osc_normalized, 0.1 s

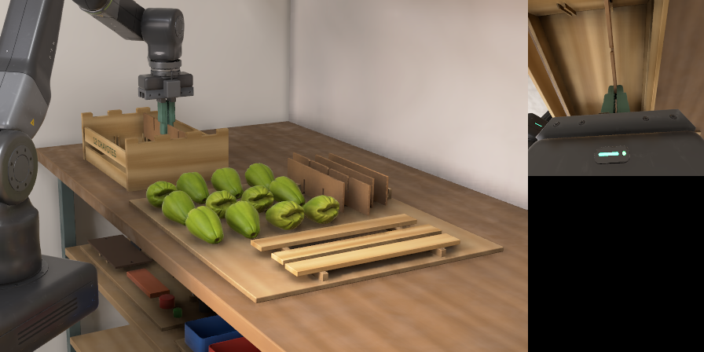R 635 4 84, 0 0 -100, 79 -61 0, 3. Camera -1004 -939 505, 88 38 -27, 40 -92 1

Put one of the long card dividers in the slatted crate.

[0.000, 0.001, -0.061, 0.000, 0.000, 0.000, 1.00]
